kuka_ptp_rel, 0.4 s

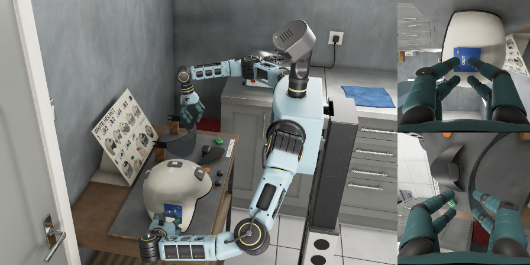R joints 79 56 -86 73 91 -95 17, 492 -382 194, -23 2 -97, 97 0 -23, 28, tips 19 -22 131, 19 22 131, -19 22 131, -19 -22 131. L joints 11 52 -18 75 -56 88 -12, 426 270 157, -1 -94 -34, 100 0 0, 11, tips 19 14 131, 19 -14 131, -19 -14 131, -19 14 131. Torso joints 832. Base. Camera 97 1342 1189, 18 -84 -52, -98 -22 1

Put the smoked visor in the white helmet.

R: PTP_REL {A1 -0.29, A2 -0.10, A3 0.14, A4 -0.22, A5 -0.15, A6 0.13, A7 -0.11}
R: GRIP(28.2)
L: PTP_REL {A1 0.08, A2 -0.05, A3 -0.04, A4 -0.12, A5 -0.03, A6 0.05, A7 -0.02}
L: GRIP(11.6)
